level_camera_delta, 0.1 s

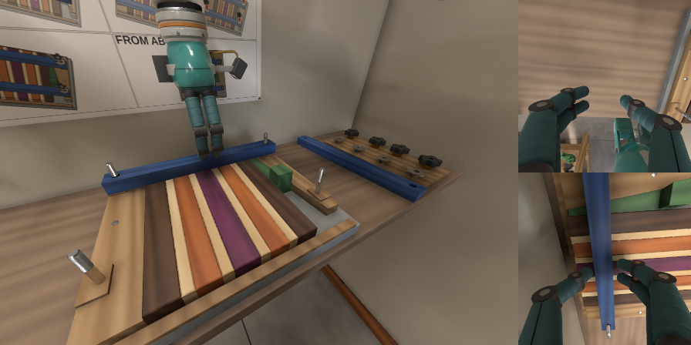R -96 128 286, 1 100 -2, 46 -2 -89, 34, tips 0 -26 145, 12 25 147, -12 25 147. L -351 80 44, 0 100 1, 89 -1 46, 44, tips 0 31 145, 12 -30 147, -12 -30 146. Base. Head -22 33. Camera 211, 0 55 84, 100 0 0

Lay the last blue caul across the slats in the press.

R536481509500519500501t500500500i500500500m500500500 L500500500500500500501t500500500i500500500m500500500 B500500500
